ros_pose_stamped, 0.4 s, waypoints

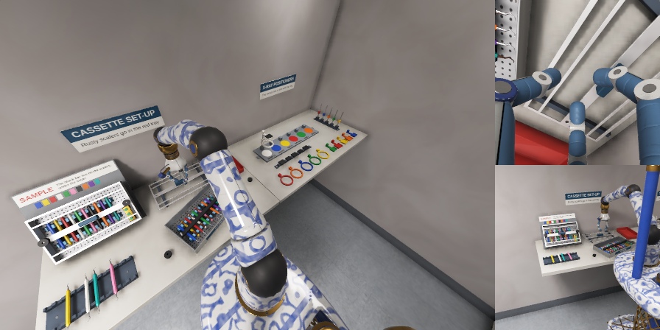R 623 11 101, -4 1 -100, 100 6 -4, 38, tips 0 -28 147, 23 13 147, -23 13 147. Base. Camera 3 99 733, 55 -45 -71, -63 -77 0
pose: {position: {x: 0.6225, y: 0.0114, z: 0.1007}, orientation: {x: -0.686, y: -0.727, z: 0.011, w: 0.019}}
gripper: {position: 0.0381}
thumb: {thumb_x: 0.0000, thumb_y: -0.0276, thumb_z: 0.1470}
index: {index_x: 0.0233, index_y: 0.0133, index_z: 0.1468}
middle: {middle_x: -0.0232, middle_y: 0.0134, middle_z: 0.1466}
base: {forward: 0.0000, left: 0.0000, turn_left: 0.000}

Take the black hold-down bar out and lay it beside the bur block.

pose: {position: {x: 0.4522, y: 0.0040, z: 0.1003}, orientation: {x: -0.600, y: -0.800, z: -0.003, w: 0.002}}
gripper: {position: 0.0379}
thumb: {thumb_x: 0.0000, thumb_y: -0.0268, thumb_z: 0.1469}
index: {index_x: 0.0229, index_y: 0.0133, index_z: 0.1469}
middle: {middle_x: -0.0227, middle_y: 0.0134, middle_z: 0.1466}
base: {forward: 0.0000, left: 0.0001, turn_left: 0.000}
